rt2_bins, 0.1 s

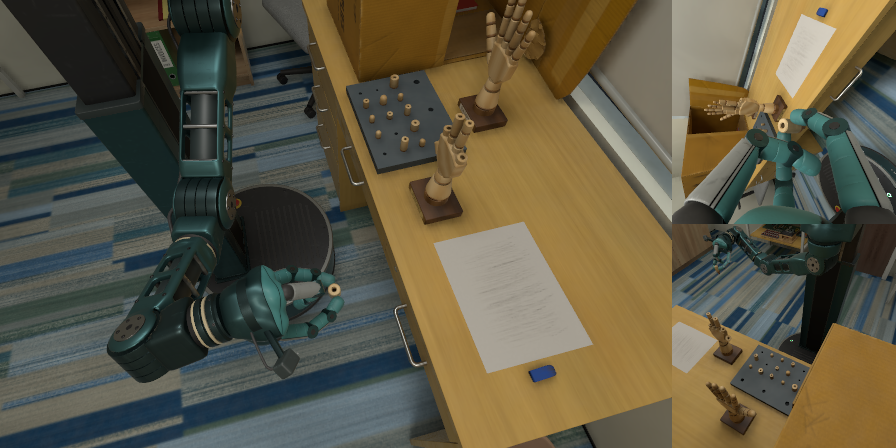R 183 -509 998, 85 16 -51, -52 6 -85, 28, tips 0 30 106, 15 9 154, -17 10 154. Base. Camera 163 -687 1512, 8 48 -87, 97 -23 -3

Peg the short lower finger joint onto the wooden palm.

0 145 133 129 128 126 138 211 128 128 128 128 128 128 128 128 128 128 128 128
